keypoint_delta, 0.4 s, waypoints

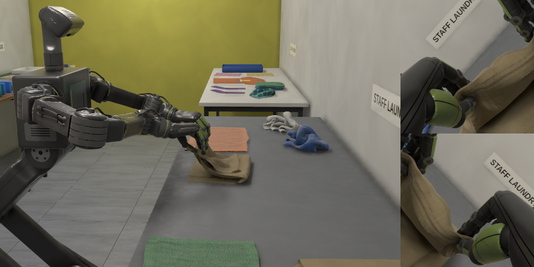R -2 431 1519, 52 85 10, 80 -52 29, 1, tips 15 35 124, 20 51 126, 6 53 127, -12 48 122, -28 48 109. L 6 430 1663, 54 83 -9, -76 54 36, 0, tips 18 -49 120, 22 -63 126, 4 -56 124, -12 -53 122, -28 -55 109. Base. Camera 539, 0 24 97, 100 1 0

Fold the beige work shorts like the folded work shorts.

R447547506539477499528478497t504534484i499480491m499489493r500499500l500500500 L448549506535477498531471498t500483491i498521492m500506497r500500500l500500500 B500500500
